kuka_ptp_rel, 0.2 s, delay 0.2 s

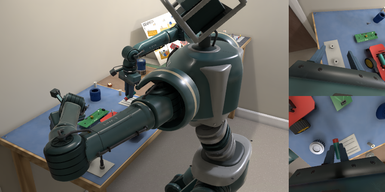R joints 95 43 -105 109 -94 76 -7, 442 -167 83, 7 0 -100, 96 -29 6, 17. L joints 77 79 -87 131 -123 49 38, 452 249 135, 61 -27 -75, -42 -91 -1, 70. Torso joints 366. Base. Camera -287 881 745, 46 -75 -47, -85 -52 0

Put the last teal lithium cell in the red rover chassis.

R: PTP_REL {A1 -0.54, A2 -4.16, A3 1.85, A4 -1.93, A5 4.10, A6 2.61, A7 -15.69}
R: GRIP(8.7)
